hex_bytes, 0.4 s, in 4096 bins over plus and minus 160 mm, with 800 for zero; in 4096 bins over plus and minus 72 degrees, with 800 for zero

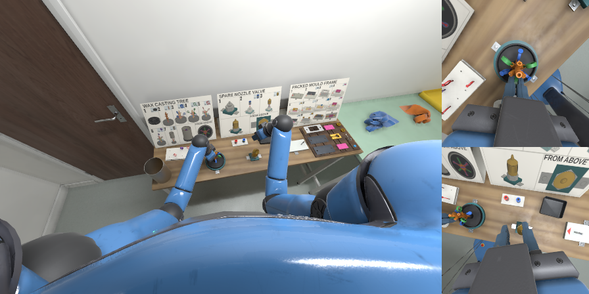R 197 657 454, -21 91 36, 87 0 50, 30. L -58 781 387, 15 98 14, 65 0 -76, 7. Base. Camera 875, 0 86 51, 100 0 0

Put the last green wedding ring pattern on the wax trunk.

800800800800800800AF47FE80C80D800800800B73800800800
